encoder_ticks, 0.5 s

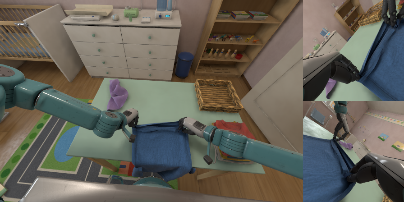R joints 37 59 -75 124 4 -27 50, 388 -120 846, 24 25 -94, 66 66 35, 0, tips 15 39 126, 21 52 126, 4 54 127. L joints 88 38 -125 127 15 -65 102, 393 118 846, 2 -1 -100, -96 27 -3, 0, tips 15 -40 125, 22 -53 126, 5 -50 126. Torso joints 329. Base. Camera 135 6 1378, 61 5 -79, 9 -100 0
2469,2717,1195,3455,2088,1741,2620,0,15,39,126,21,52,126,4,54,127,3046,2481,628,3494,2219,1306,3209,0,15,-40,125,22,-53,126,5,-50,126,329,0,0,2048

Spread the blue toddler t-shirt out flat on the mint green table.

2547,2660,1175,3346,2156,1775,2590,0,17,64,116,20,37,120,5,44,122,3058,2477,630,3395,2216,1392,3194,0,18,-61,117,20,-40,120,5,-43,122,329,0,0,2048
